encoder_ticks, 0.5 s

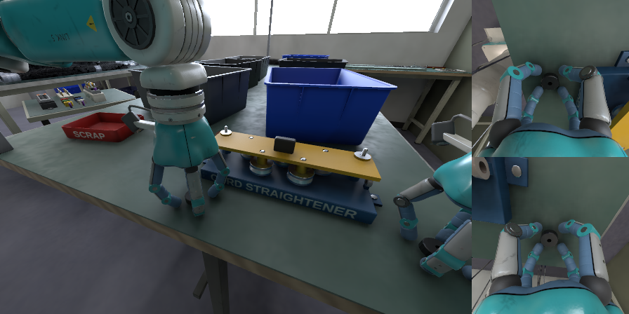R joints 77 48 -84 123 76 -77 -143, 350 -142 13, 0 1 -100, -58 -81 -1, 39, tips 0 -26 123, 26 0 123, 0 26 123, -26 0 123. L joints 60 50 -68 130 -110 91 132, 321 166 12, -1 -1 -100, 73 68 -2, 40, tips 0 26 123, 27 0 123, 0 -27 123, -27 0 123. Torso joints 357. Base. Head 22 32. Camera 161 33 208, 78 31 -54, 37 -93 0
2927,2596,1088,3443,2918,1168,421,39,0,-26,123,26,0,123,0,26,123,-26,0,123,2735,2615,1271,3524,802,3083,3552,40,0,26,123,27,0,123,0,-27,123,-27,0,123,357,0,0,2048,2295,2417

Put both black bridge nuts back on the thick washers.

2927,2594,1087,3442,2917,1168,421,28,0,-21,123,22,0,123,0,21,123,-21,0,123,2733,2616,1271,3525,800,3081,3552,31,0,22,123,21,0,123,0,-22,123,-22,0,123,357,0,0,2048,2294,2417
